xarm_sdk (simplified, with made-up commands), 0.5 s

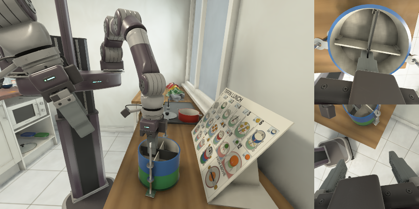R 536 -71 1119, 3 36 -93, 100 -9 0, 94. L 540 124 959, 0 1 -100, 57 -82 0, 2. Base. Camera 872 -117 1250, -75 59 -30, 61 79 1
right.set_servo_cartesian([536.3, -71.3, 1118.7, -179.8, -21.2, 84.7])
right.set_gripper_position(850)
left.set_servo_cartesian([540.5, 124.0, 959.3, -179.8, -0.2, 34.7])
left.set_gripper_position(15)
base.move(0.0, 0.0, 0.0)

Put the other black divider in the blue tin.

right.set_servo_cartesian([536.5, -71.3, 1118.6, -179.8, -21.2, 84.7])
left.set_servo_cartesian([540.5, 124.3, 952.8, -179.9, -0.6, 34.7])
left.set_gripper_position(115)
